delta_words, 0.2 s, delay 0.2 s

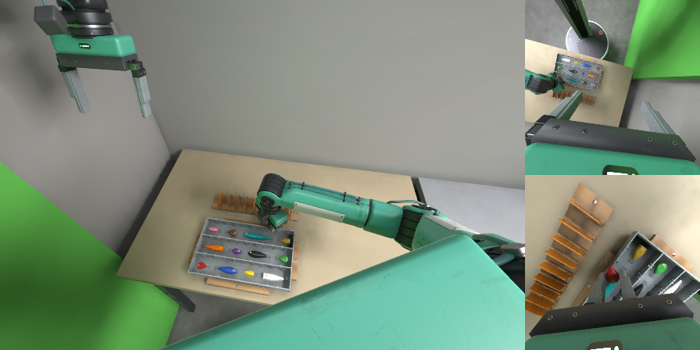R 28 746 388, 0 100 0, 58 0 -81, 24. L -281 268 384, -5 96 -28, -100 -3 9, 110. Base. Head -19 50. Camera 1647, 0 77 63, 100 0 0

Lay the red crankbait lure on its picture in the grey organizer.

R left 107 near 55 cw 20 close 2 L left 1 B500500500
